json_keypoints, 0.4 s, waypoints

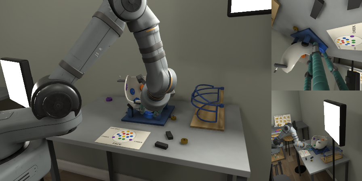R 574 -210 101, 68 38 -63, -68 0 -73, 47. Base. Camera -196 -488 437, 88 38 -29, 38 -92 -7
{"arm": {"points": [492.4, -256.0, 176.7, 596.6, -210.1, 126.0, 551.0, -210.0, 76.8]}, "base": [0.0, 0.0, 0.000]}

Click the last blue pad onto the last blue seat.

{"arm": {"points": [526.5, -239.5, 245.9, 625.2, -208.7, 177.4, 576.4, -185.9, 145.8]}}
